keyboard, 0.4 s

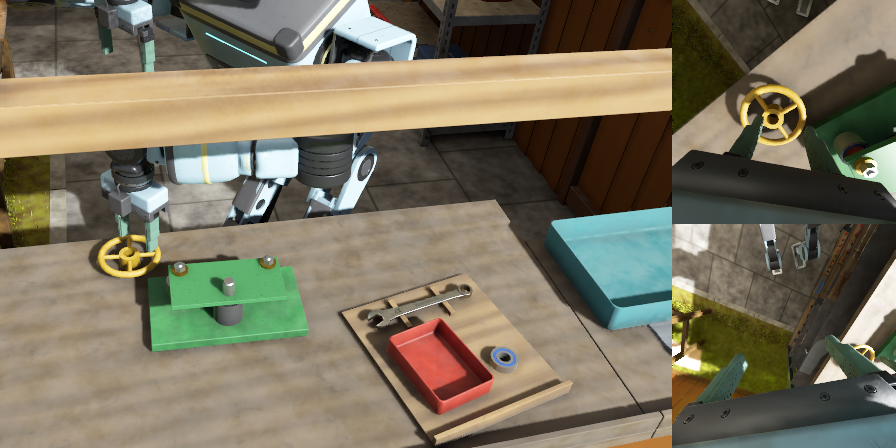R -336 725 1350, 0 100 0, 78 0 -63, 110. L -266 906 1037, -1 100 0, 84 1 -54, 56. Base. Camera 1848, 6 63 77, 100 -10 0

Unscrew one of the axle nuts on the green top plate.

L> d94 r30 s19 k1 e6
